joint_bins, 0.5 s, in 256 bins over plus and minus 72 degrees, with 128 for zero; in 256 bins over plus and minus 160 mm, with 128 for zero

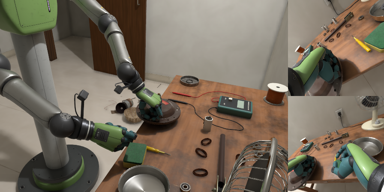R joints 45 17 -31 34 109 -40 -20, 731 -152 821, 8 86 -51, 100 -7 3, 5, tips 18 33 107, 18 61 108, 6 44 74, -10 40 66, -22 39 59. L joints 59 -1 -81 38 21 -50 72, 719 17 762, 8 1 -100, -98 -16 -9, 3, tips 18 -32 106, 19 -57 108, 6 -44 72, -10 -40 64, -22 -39 58. Camera 1103 -649 1318, -47 73 -50, 84 54 1

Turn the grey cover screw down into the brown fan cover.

128 128 128 128 128 128 128 13 128 128 128 128 128 128 128 128 128 128 128 128 128 128 128 130 106 133 93 122 118 150 0 129 123 125 129 133 125 128 128 126 128 128 126 129 128 126
